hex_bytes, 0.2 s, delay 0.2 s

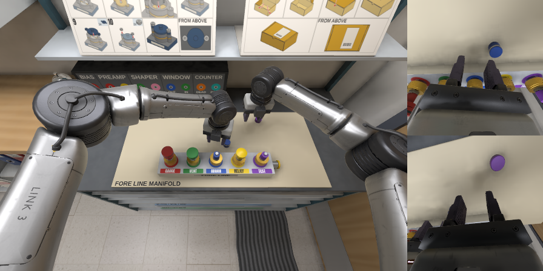R 194 507 399, 0 100 2, 100 0 0, 42. L 49 525 308, 0 100 -1, 97 0 -23, 41. Base. Head 0 59. Camera 603, 0 85 52, 100 0 0

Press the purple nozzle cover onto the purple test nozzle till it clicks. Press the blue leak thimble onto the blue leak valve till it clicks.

8938C18D48077EA8018E38148538428008008008F7800800800800800
